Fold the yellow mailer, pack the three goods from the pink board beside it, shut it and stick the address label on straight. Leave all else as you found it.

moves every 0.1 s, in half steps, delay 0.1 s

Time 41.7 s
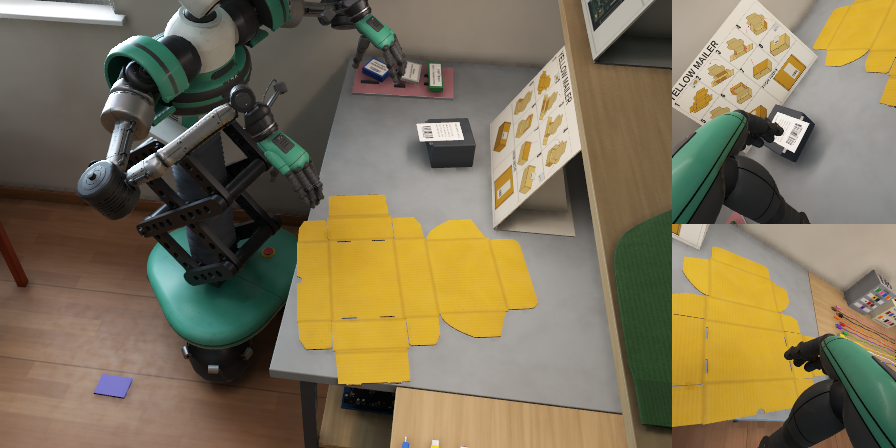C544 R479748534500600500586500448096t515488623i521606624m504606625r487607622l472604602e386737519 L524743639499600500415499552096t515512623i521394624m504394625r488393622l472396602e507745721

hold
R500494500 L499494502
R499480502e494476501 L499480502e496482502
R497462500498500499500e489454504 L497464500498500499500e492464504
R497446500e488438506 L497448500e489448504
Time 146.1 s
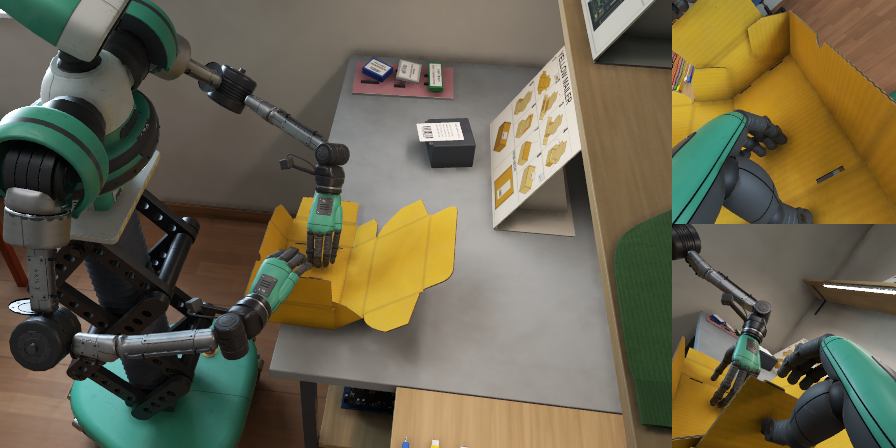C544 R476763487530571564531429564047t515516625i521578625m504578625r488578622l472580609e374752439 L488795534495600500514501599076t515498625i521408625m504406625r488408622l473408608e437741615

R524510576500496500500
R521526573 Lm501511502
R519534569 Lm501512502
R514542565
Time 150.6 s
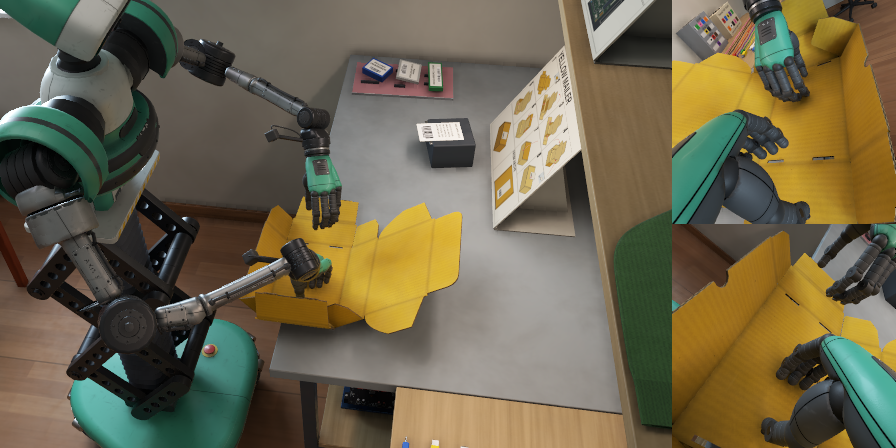C544 R482795502499600492514508599045t515516624i522574625m504577625r488578622l472580609e411744440 L485784552489598481464514592064t515493625i521414626m504413625r488412622l473412610e423735636

L466504549479420514500
Ri498513501m501504501 L456516539482426516500
L451524532483432517500
Ri498514500 L456530526482436516500
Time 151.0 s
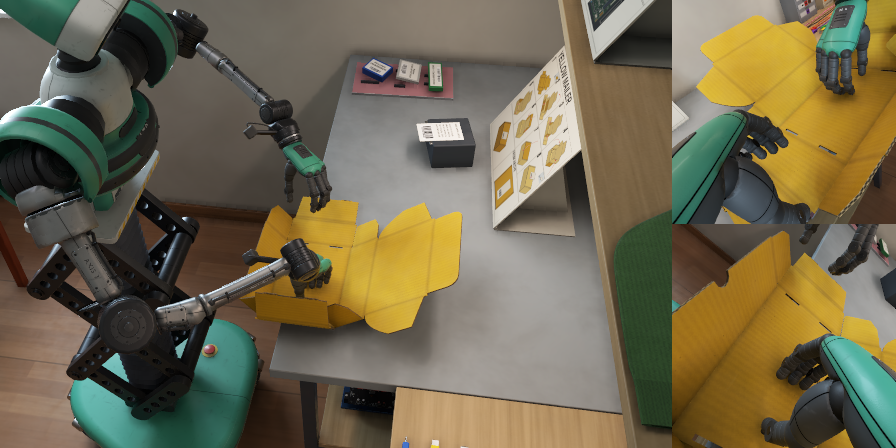C544 R482795502499600492514508599045t515516624i521575625m504578625r488578622l472580609e410744440 L478784561495593463420519557065t515493625i521413625m504412625r488412622l473412610e406723650

L471534517482440513500
Ri497514500 L485536503484446510500
R500522497 L493534474487454507500
L502522453489466504500
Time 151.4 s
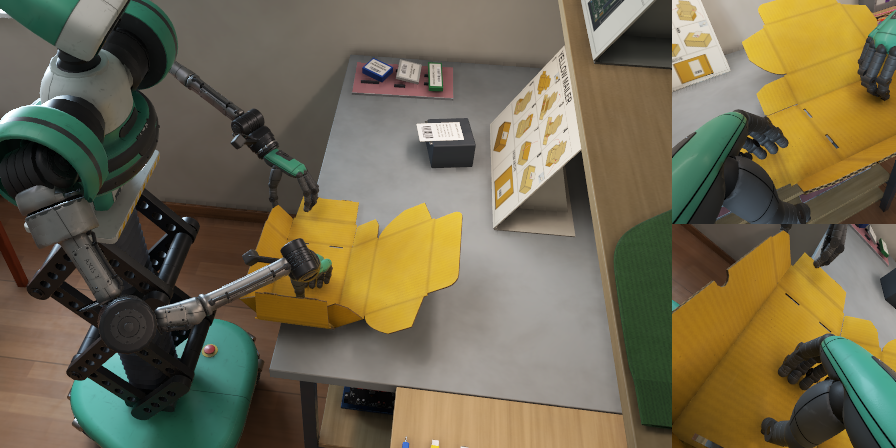C544 R482795502499600492514508599048t515516624i520580625m504578625r488578622l472580609e411744440 L472790563505587451403516519065t515493625i521413625m504412625r488412622l473412610e385732645

Ri499508501 L524498455493482502500
Ri500507501 L543478468499494502500
Ri500505501 L557466474500500503500
Ri500504501m499501501 L552466464501502506500
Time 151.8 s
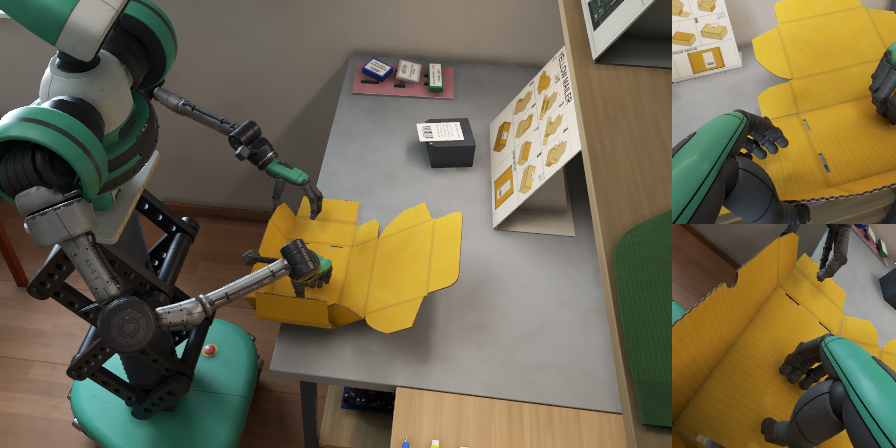C544 R482795501499600493514507599050t515516624i520582625m505579625r488578622l472580609e411744440 L477789555509585449401515507066t514494625i521413625m504412625r488412622l473412610e378745630

Ri500504501 L539472449501504508500
Ri500504501 L521482435501504508500t502498500
Ri501504501 L508492429501504508500t504498500
Ri501503501m500501501 L492502430501504508500t505498500
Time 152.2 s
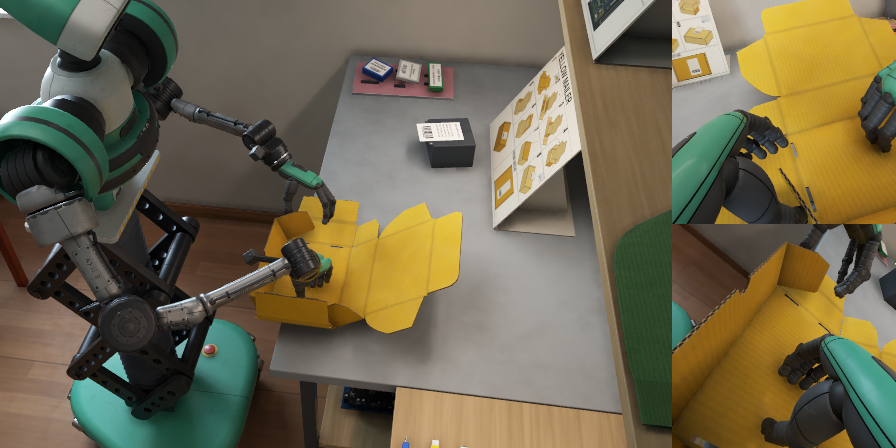C544 R483795502499600493514507599048t515516624i520580626m504578626r488578622l472580609e411744440 L483784545503586449401510510066t511494624i521413625m504412625r488412622l473412610e389752624

L477516436t506498500
Ri501502500 L479520465501502506500t505499500
Rm499501500 L514508527503506512500t503501500
Ri501501500 L556490581505510517500
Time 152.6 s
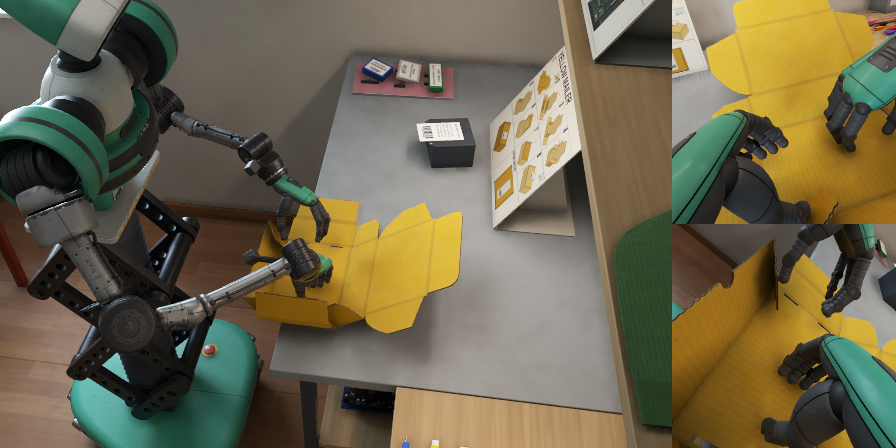C544 R483795502500600493514507599048t515516624i521580626m504578626r488578622l472580609e411744440 L479786535498586450401505513064t517492624i521413625m504412625r488412622l473412610e390756616

L581486604507508516500t500502500
Ri501500501m499500500 L589490597510506513500t498501500
Ri500500501 L599494582512506510500
Ri500500501 L605498564515506510500
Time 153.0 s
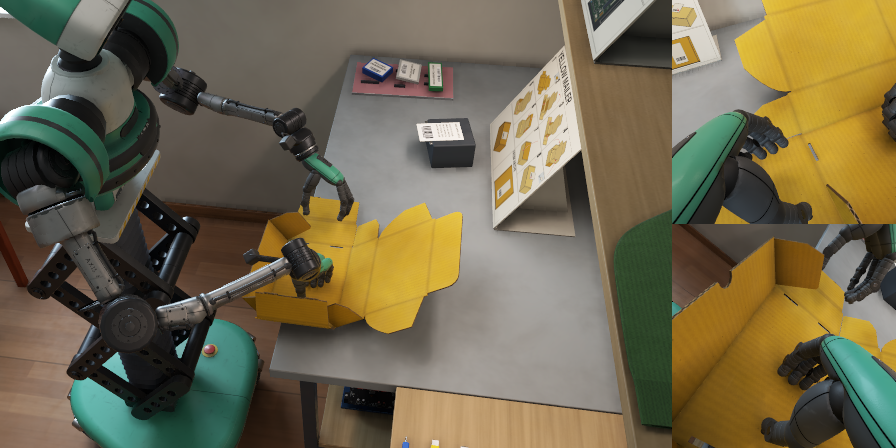C544 R483795502499600493515507599048t515516624i521579625m503578625r488578622l472580609e411744440 L494784554486588455402494519065t517493624i521413625m504412625r488412622l473412610e404750626

Ri500499501 L607508542518506512500t499500500
Rm501500500 L596524518517508517500
L572540499510510523500
Ri500498501 L540546479496510525500
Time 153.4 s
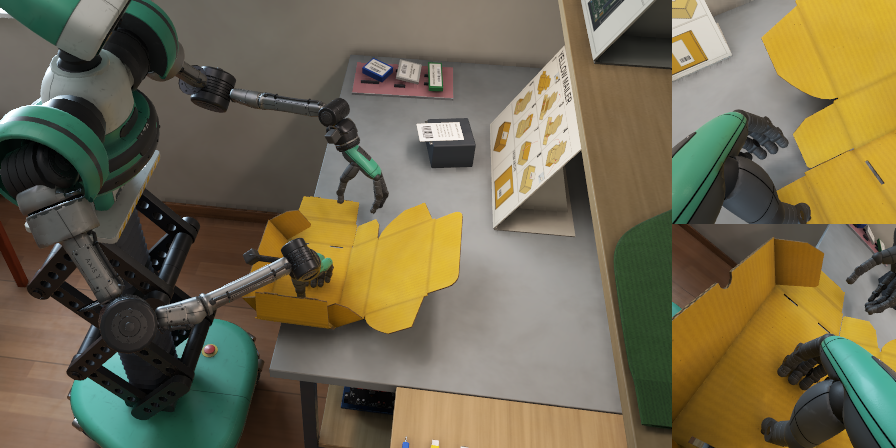C544 R483795502499600493515507599048t515516624i521579626m504578625r488578622l472580609e411744440 L514787561475591466404482523065t515493624i521413625m504412625r488412622l473412610e424745622

Rm500499500 L509534456480504515500
L483510451476498501500
Ri500498500 L458486466485492490500
L442470479493490484500
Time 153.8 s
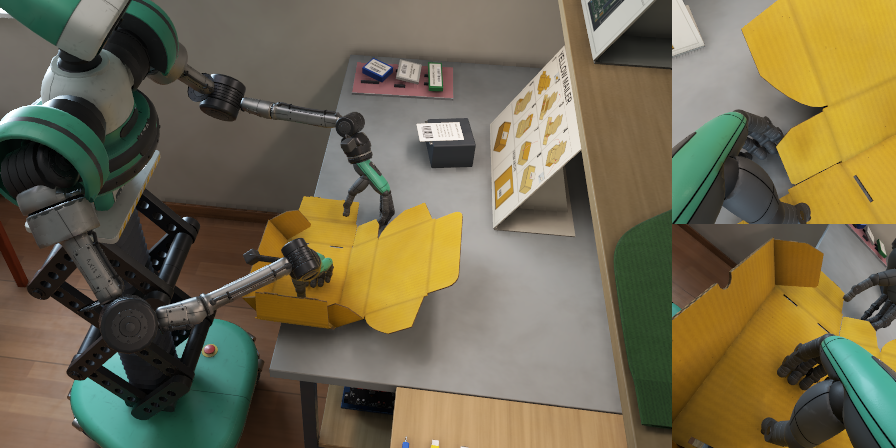C544 R483795502499600493515507599047t515516624i521578626m504577625r488578622l472580609e411744440 L514791553467584457407478528066t515493624i521413625m504412625r488412622l473412610e431746614

L435464481497492485500
L436470471498494490500
Ri500498500 L447482457499496492500
Ri501497500 L458494443499496492500i501501500
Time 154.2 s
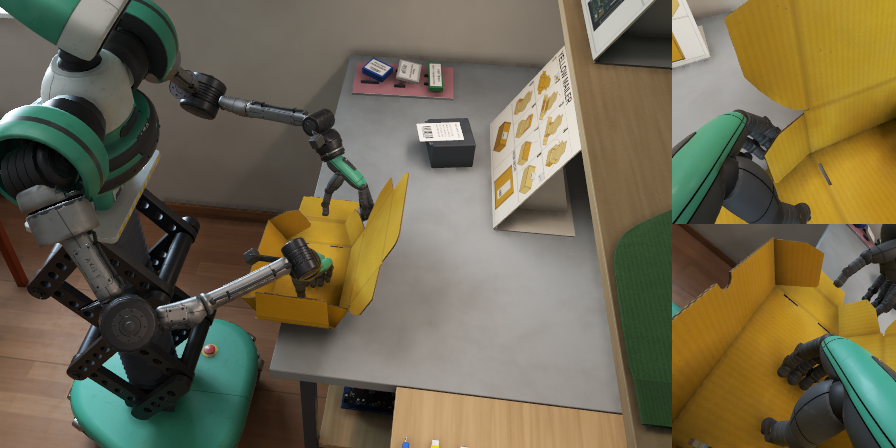C544 R483795502499600493515507599047t515516624i521578625m504577625r488578622l472580609e411744440 L502785549478586453403487522066t515493624i520412625m504412625r488412622l473412610e418749621

L470502432499496492500
L485510426498496493500
Rm500501500 L504524428498498493500i502501500
L515530440499498494500
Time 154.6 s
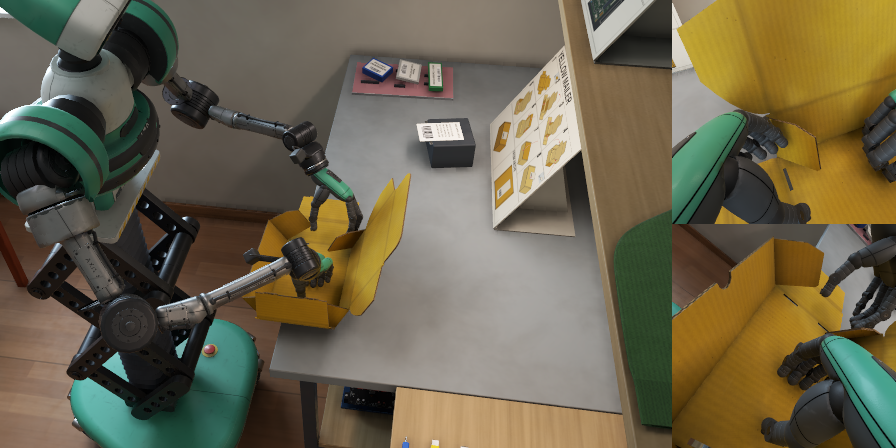C544 R483795502499600493515507599047t515516624i521578625m504577625r488578622l472580609e411744440 L497785537485586452402493519065t515493624i521413625m504412625r488412622l473412610e413753617

L512522466
Ri500496501 L507508488
Li500499500
Li499499500
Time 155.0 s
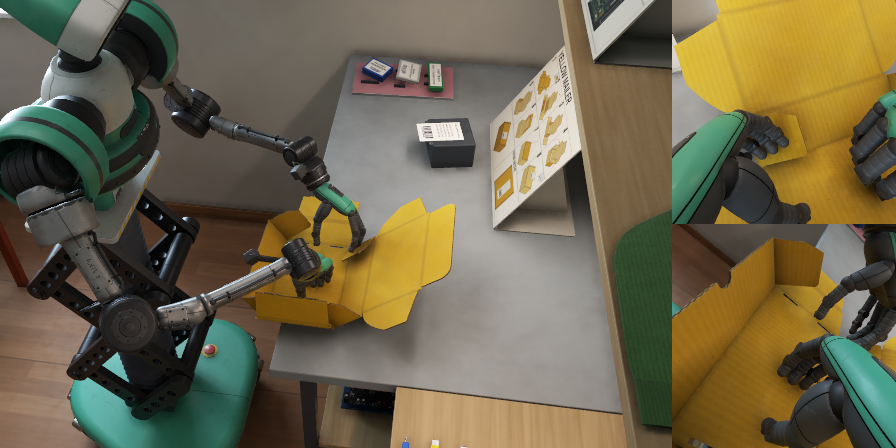C544 R483795502499600493515507599047t515516624i521578625m504578625r488578622l472580609e411744440 L498788531487586452402495519065t515493624i522414625m504413625r488412622l473412610e414755611

Ri500496500
Ri500496500
L503502500
Ri500495500 L504504501
hold
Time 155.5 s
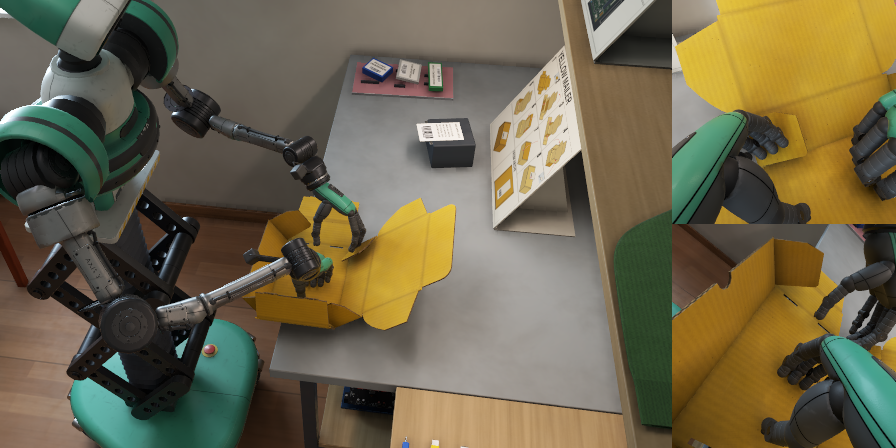C544 R483795502499600493515507599047t515516624i521578625m504578625r488578622l472580609e411744440 L498788531487586452402495519065t515493624i521413625m504413625r488412622l473412610e414755611

Li500499500
hold
hold
L507502526496502502500t500495500i500505500m500504500r500504500l499501500
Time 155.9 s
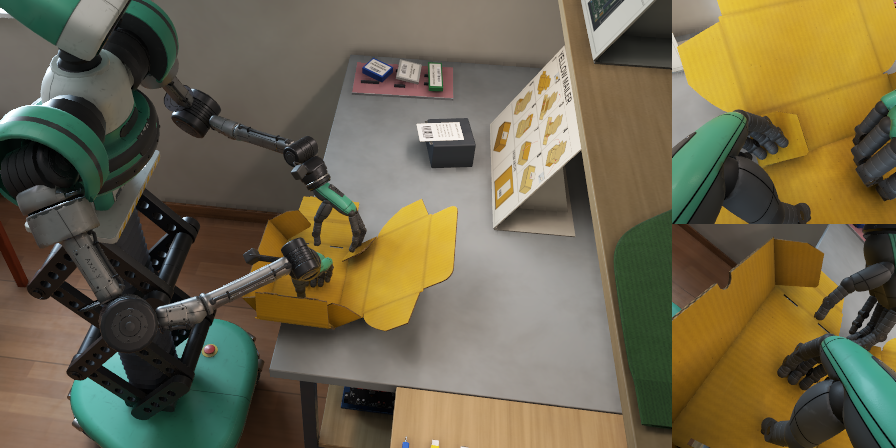C544 R483795502499600493515507599047t515516624i521578625m504578625r488578622l472580609e411744440 L499789531487586452402495519065t515493624i521413625m504413625r488412622l473412610e414755611

L512502558495504503500t500494500m500505500r500505500l499507500
Ri500494500 L515502587492508504500i500505500m500505500r500505500l499507499
L516498595493514502500t500495500i500505500m500505500r500505500
L508492596500522490500t500496500m500505500r500505500l500500499
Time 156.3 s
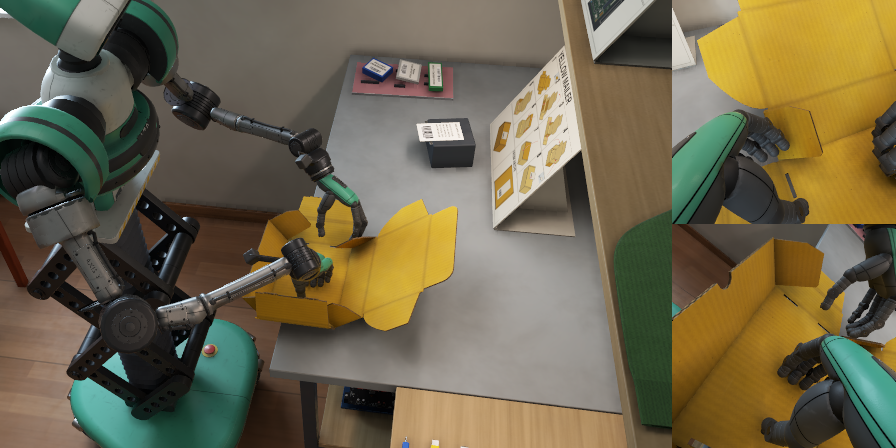C544 R483795502499600493515507599047t515516624i521578625m504578625r488578622l472580609e411744440 L500789541484585449403495522056t515488624i521418625m504417625r488417622l473419610e414752618

L495486583509530476500i500502500m500501500
L481486549509540466500t500487499i500506500m500503500
Ri500494501 L475488516504548460500t500498500i500501500m500501500l500501500
L471490495497558456500t500491499i500506499m500505499
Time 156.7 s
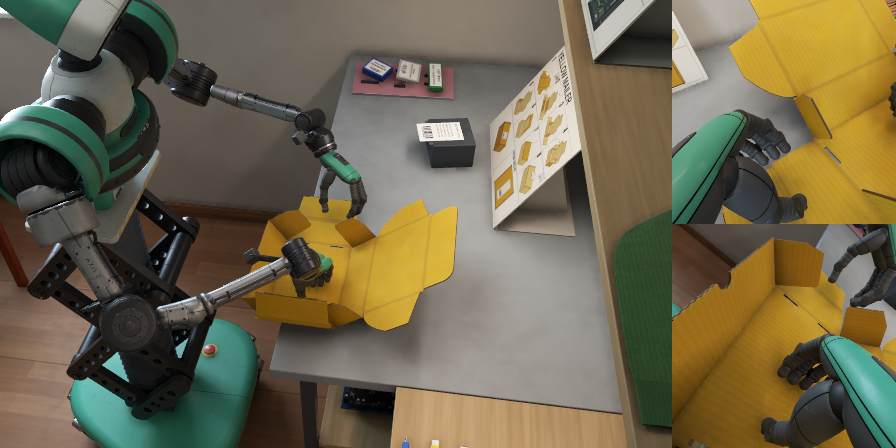C544 R483795503499600493515507599047t515516624i521578625m504578625r488578622l472580609e411744440 L500787557486588454409507541045t515482624i521423625m504421625r488422622l472419609e411745631

L466494491494566454500t500505500i500498500m500501500e485498506
L461494494490566451500e479510494
Ri501494500 L456496498486558450500
L447502506483534451500m500499500
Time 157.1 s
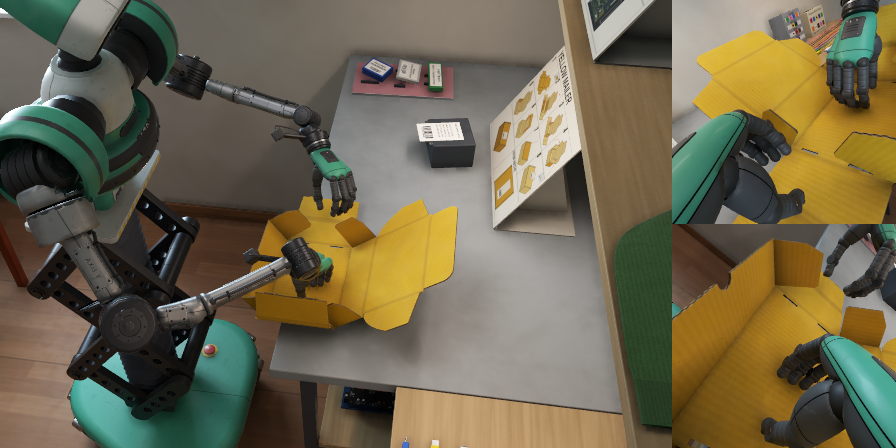C544 R483795503499600493515507599047t515516624i521577626m504578625r488578622l472580609e411744440 L493785557496589454440535572042t515481624i521424625m504424625r488422622l472420609e407744633

Ri501495499 L435510514479506452500
Ri500495499 L413530525470480458500
L400550535462462462500
L421570534464464471500
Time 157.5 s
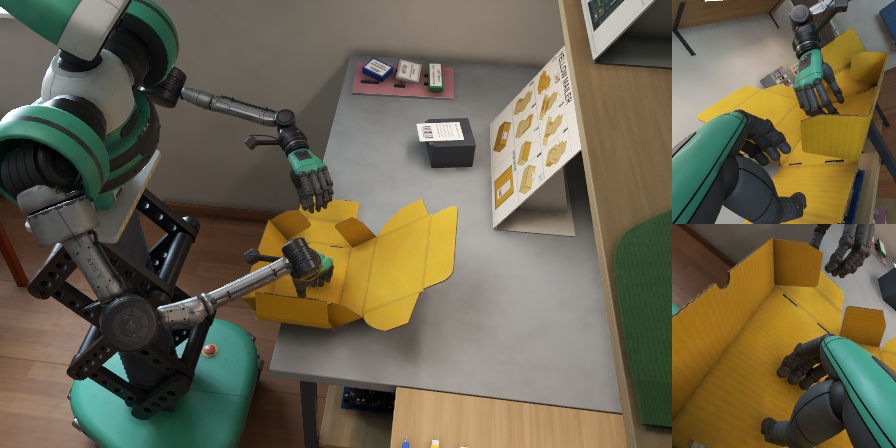C544 R483795503499600493515507599047t515516624i522577625m504578625r488578622l472580609e411744440 L481786559521578441463562569045t515483624i521423625m504423625r488422622l472420609e387748629

L464576522471478479500
L515556504483494486500
L546528491494498495500
L551502487
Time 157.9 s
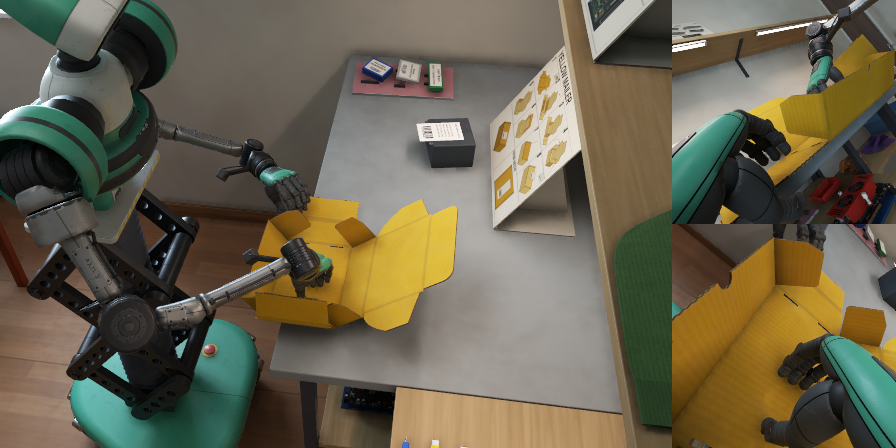C544 R483795502500600493515507599047t515516624i521578625m504578625r488578622l472580609e411744440 L473798564544559432465581547045t515483624i521423625m504423625r488422622l472420609e372755610

Ri500494500 L540486489503500500500
L525456492504502498500
L512428492503506497500e495488532
L508414486506516499500e507482552
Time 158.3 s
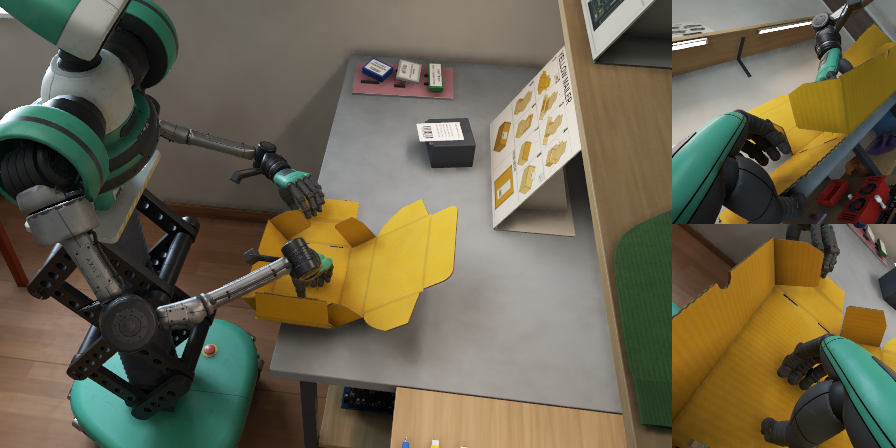C544 R483795503499600493515507599047t515516624i521578625m504577625r488578622l472580609e411744440 L481795562544559432466581548046t515483624i521423625m504423625r488422622l472420609e378756610

Ri500493501m500500501 L514414476509528502500t499500501e537480563
L519418464512534502500e562480560
L519424457512536502500t499497500
L517430447512534502500t499495500
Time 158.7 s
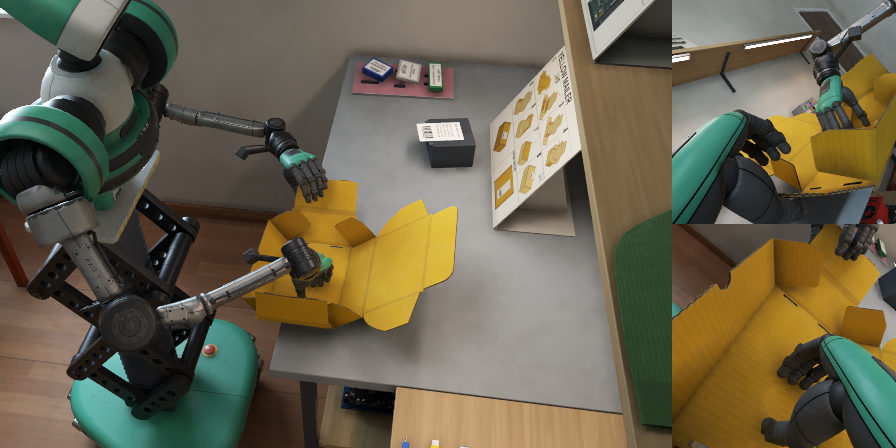C544 R483795503499600493515507599046t515516624i521577626m504577626r488578622l472580609e411744440 L482778558532563429474578557050t516487625i521423625m504423625r488422622l472420609e384753622

L515434440512528502500
L511446432512522502500t499495500
L506458425510518500500
Ri500495499m500501499 L501470419506514499500t500496499
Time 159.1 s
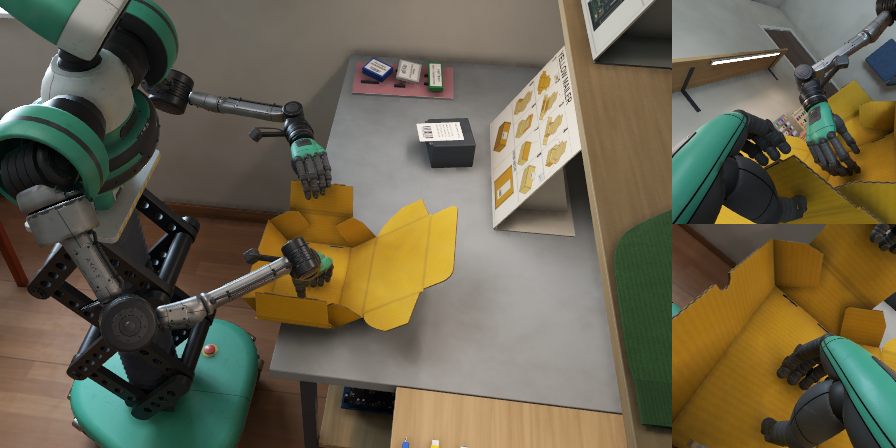C544 R483795503499600493515507599046t515516624i521577626m504577626r488578622l472580609e411744440 L484766547517569430486572568047t514485625i521423625m504423625r488422622l472420609e398750627

L498476416506510499500
L498458439511502499500
L500430472518492499500t501497500e535468536
L502434494527482501500t501498500e533454552
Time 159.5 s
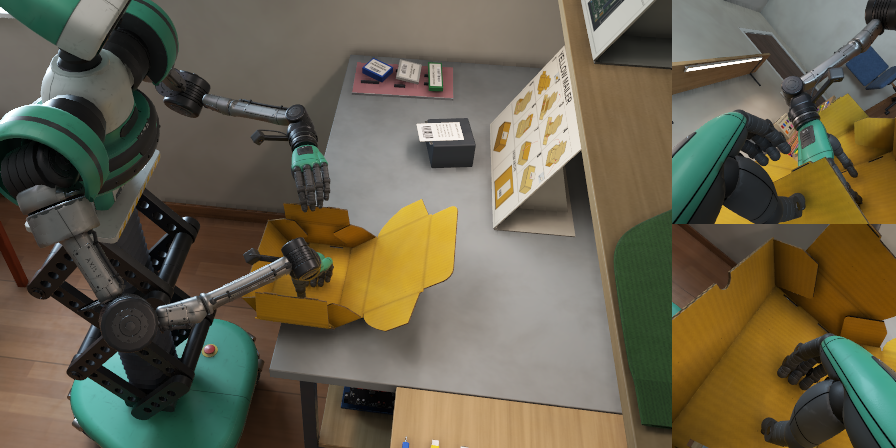C544 R483795503499600493515507599047t515516624i521577625m504578625r488578622l472580609e411744440 L483759532512573433492568573045t514483624i521423625m504423625r488422622l472420609e408750625

Rm500499500 L504460498530474504500e529458544
L507486498535466505500t501501500e525472523
L511498496539458509500t500502500e527490501
L514504496544448509500e534512471
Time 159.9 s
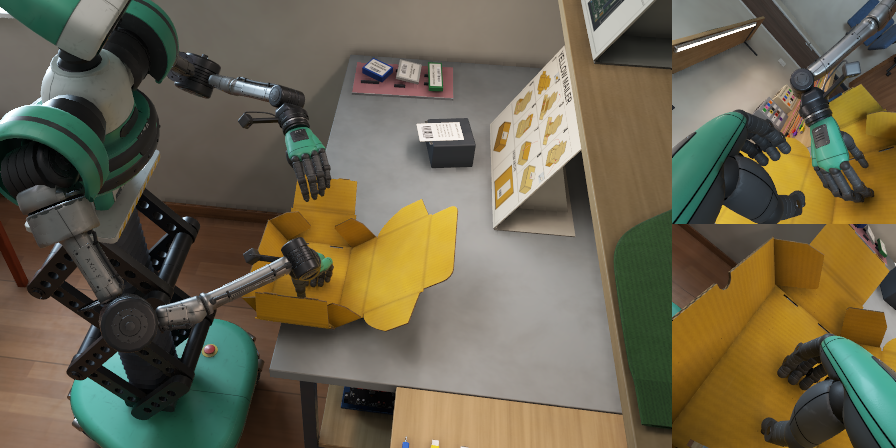C544 R483795503499600493515507599047t515516624i521577625m504577625r488578622l472580609e411744440 L484751532520586453478551583043t515481624i521423625m504423625r488422622l472420609e414742633

L517506498545442511500t500502500e544526443
L516504500532456508500e536522449
Ri501494501 L510500500515478504500
hold
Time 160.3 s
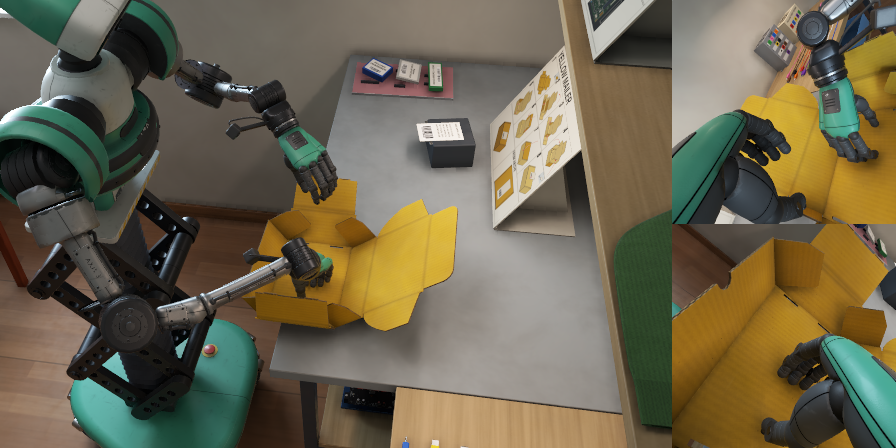C544 R483795502499600493515507599047t515516624i521578625m504577625r488578622l472580609e411744440 L486752533525596487447525581045t515483624i521423625m504423625r488422622l472420609e422745625

hold
Ri500494500
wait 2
L503500497
hold
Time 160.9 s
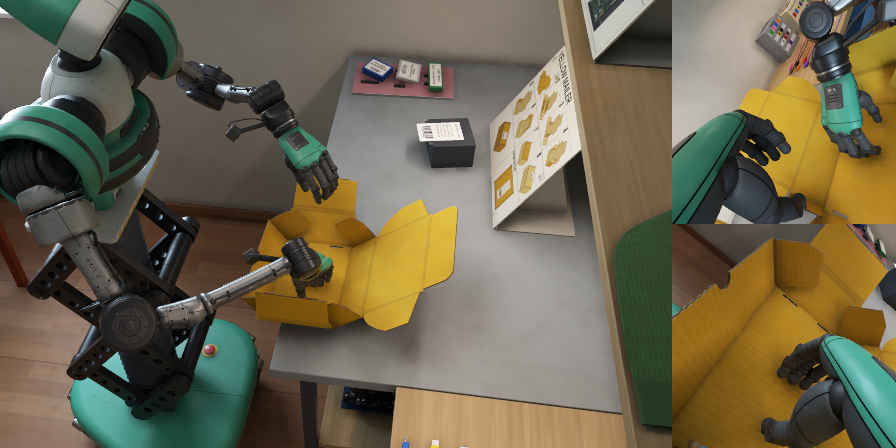C544 R483795503499600493515507599046t515516624i521577626m504577625r488578622l472580609e411744440 L486752533525596489445523580046t515484624i521423625m504423625r488422622l472420609e422745624

L503500497
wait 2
L518506497492488509500t500502500i500498500m500498500r500499500l500498500
Ri500495499 L537512496485474522500t500508500i500492500m500493500r500493500l500492500
L547516496480468528500t500513500i500487500m500487500r500488500l500488499
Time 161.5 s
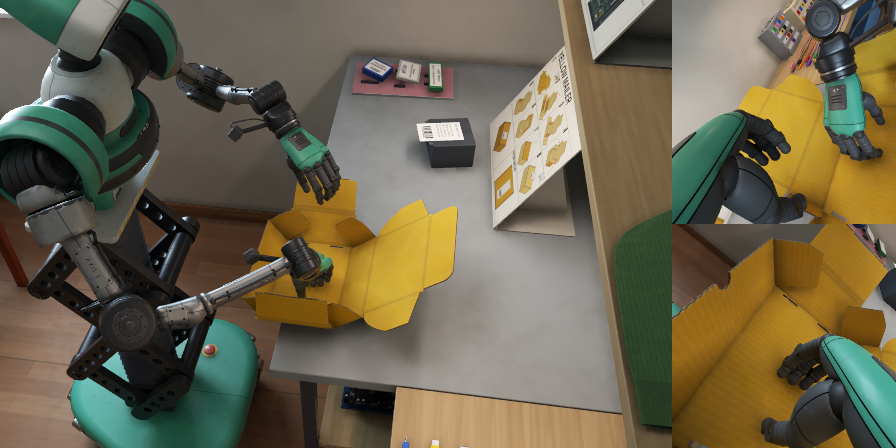C544 R483795503499600493515507599046t515516624i521577626m504577625r488578622l472580609e411744440 L488752533521597487440523577048t515485624i521422625m504421625r488421622l472419609e422746623

L545514495482468526500t500516500i500484500m500484500r500484500l500487497
L538514494480470525500t500517500i500485500m500483500r500483500l500487495
L531514497480470525500t500516498i500484498m500483499r500486500l500488495
Rm500501501 L521516499481470523500t500516495i500484495m500483496r500483496l500488494
